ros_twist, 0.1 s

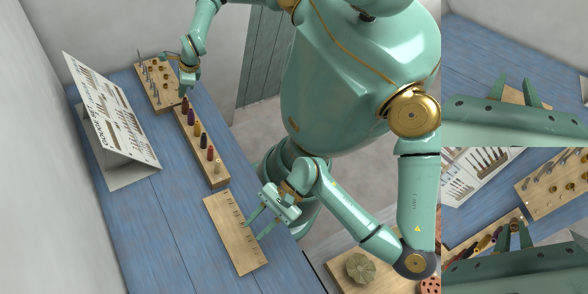R 412 -309 918, 20 -7 -98, -35 -94 0, 18. L 438 246 965, 78 19 -60, 25 -97 1, 36. Base. Camera 688 425 1814, -28 -45 -85, -89 45 6

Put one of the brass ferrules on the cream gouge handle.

right_twist: {linear: {x: -0.015, y: 0.220, z: 0.015}, angular: {x: 0.00, y: 0.00, z: 0.00}}
right_gripper: {position: 0.000}
left_twist: {linear: {x: 0.000, y: 0.000, z: 0.000}, angular: {x: 0.00, y: 0.00, z: 0.00}}
left_gripper: {position: 0.036}
cmd_vel: {linear: {x: 0.000, y: 0.000}, angular: {z: 0.00}}
